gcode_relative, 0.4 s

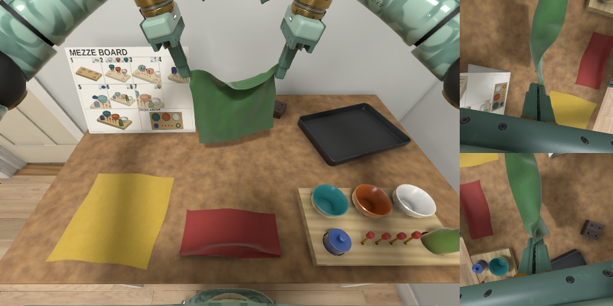R 587 -122 307, 0 20 -98, 100 1 0, 2. L 584 108 311, 0 -21 -98, -100 0 1, 2. Base. Head 0 52. Camera 151 0 543, 62 0 -78, 0 -100 0

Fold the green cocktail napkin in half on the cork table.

T1 G91 G1 X10.9 Y-4.2 Z-13.4 A-2.2 B0.1 C0.0 S3.7
T2 G91 G1 X10.9 Y5.9 Z-13.4 A2.3 B-0.2 C0.0 S3.6
